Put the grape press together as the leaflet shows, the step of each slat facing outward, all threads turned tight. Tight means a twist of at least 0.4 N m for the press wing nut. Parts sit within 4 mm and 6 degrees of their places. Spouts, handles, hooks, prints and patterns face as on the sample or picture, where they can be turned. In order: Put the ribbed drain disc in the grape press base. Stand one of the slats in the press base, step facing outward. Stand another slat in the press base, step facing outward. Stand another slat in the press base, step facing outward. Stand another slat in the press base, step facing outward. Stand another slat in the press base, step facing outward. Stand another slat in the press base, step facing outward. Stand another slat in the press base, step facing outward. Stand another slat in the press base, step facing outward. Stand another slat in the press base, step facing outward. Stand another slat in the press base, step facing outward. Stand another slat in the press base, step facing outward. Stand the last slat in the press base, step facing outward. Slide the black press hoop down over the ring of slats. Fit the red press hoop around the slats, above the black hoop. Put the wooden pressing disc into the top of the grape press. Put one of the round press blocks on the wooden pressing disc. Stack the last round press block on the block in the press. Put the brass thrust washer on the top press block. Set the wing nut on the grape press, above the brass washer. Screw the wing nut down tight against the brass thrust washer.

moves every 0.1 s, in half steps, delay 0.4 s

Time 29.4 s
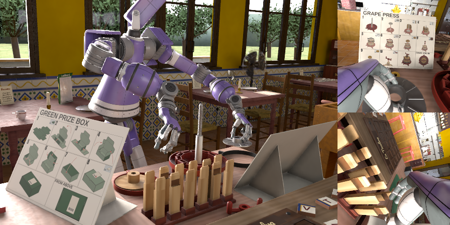C512 R496590533455583468558500418030t515524624i524569625m506569625r490540567e434517573 L591615661457579457427498568043t515483624i524425625m506425625r490458556e552546750

L467410450503514504500t504466490i498517496m500517495e517460475
L465418453505514503500t503470491i498515496m500515495e516464471
L465410453504514501500t503473493i498513497m500513496e514462468
L459412457503512504500t502476495i498511498m500511497e512462472
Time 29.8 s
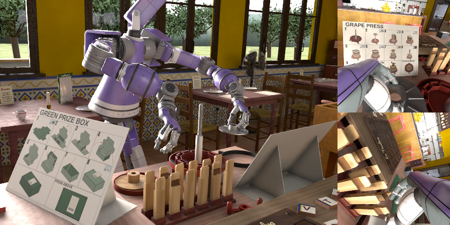C512 R496590533455583468558500418030t515524624i524569625m506569625r490540567e434518573 L583596651452580464435494575041t515482624i524426625m506425625r490457556e557534749

L449416471500500502500t502477495e506456499
L434426487498484500500t502478495i499511498m500510497e501452524
R500498500498500500500 L428434502495472497500e494452543
L423450511494464499500t503472493i499513497m500513496e490478544
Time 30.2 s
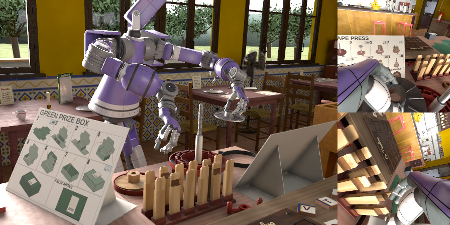C512 R496590533455583468558500418030t515524624i524569625m506569625r490540567e434518573 L575577640447580472443490582042t515482624i524426625m506425625r490457556e560525743

L420460493492468499500t503467490i498516496m500516495e495500519
R500500500 L420476465492480497500t503465489i498517496m500517494
L429494440493492497500
L439506426495498497500m500516495
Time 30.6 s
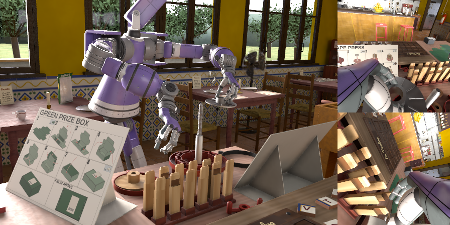C512 R496590533454583468558500418030t515524624i524569625m506569625r490540567e434518573 L562561637450580467436492576042t515482624i524425625m506425625r490457556e561515746

L457508438t503467490i498516496
L472506458498502498500t503469492i498515497m500515496e505506449
L485504478t503471492i499514497m500514496
Lt503473493i499513497m500513496
